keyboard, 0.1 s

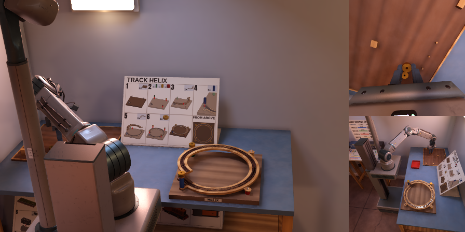R -539 988 1856, 1 100 0, 28 0 -96, 23. Base. Camera 1039, -2 44 90, 100 5 0

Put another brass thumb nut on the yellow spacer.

> d18 r18 s5 q6 x23
